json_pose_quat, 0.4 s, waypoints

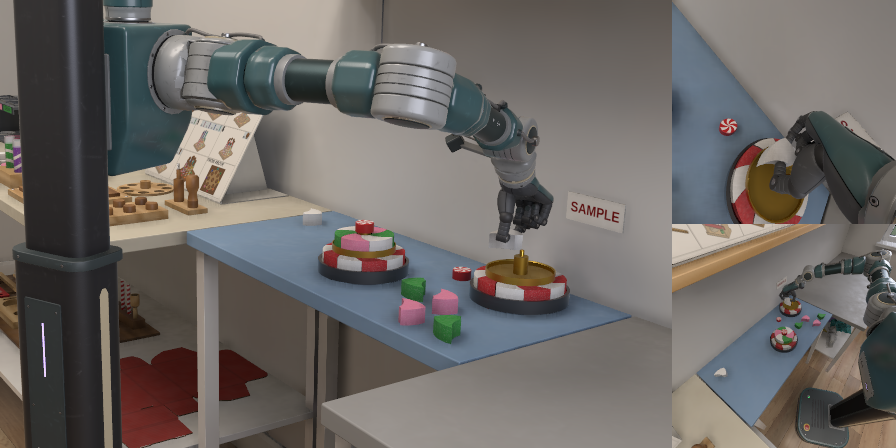R 418 -518 893, 0 6 -100, 100 -7 0, 17, tips 17 24 107, 17 68 108, 7 45 63, -10 42 56, -22 42 51. Base. Camera -1097 -1002 1307, 85 46 -24, 48 -87 3
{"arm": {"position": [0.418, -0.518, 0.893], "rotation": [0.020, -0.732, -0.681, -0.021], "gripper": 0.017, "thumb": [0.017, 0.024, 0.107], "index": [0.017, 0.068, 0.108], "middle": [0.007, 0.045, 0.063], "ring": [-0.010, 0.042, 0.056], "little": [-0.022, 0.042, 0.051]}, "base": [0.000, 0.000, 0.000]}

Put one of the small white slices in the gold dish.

{"arm": {"position": [0.418, -0.519, 0.883], "rotation": [0.020, -0.729, -0.684, -0.021], "gripper": 0.002, "thumb": [0.017, 0.032, 0.104], "index": [0.018, 0.059, 0.105], "middle": [0.007, 0.044, 0.063], "ring": [-0.010, 0.041, 0.057], "little": [-0.021, 0.042, 0.051]}}
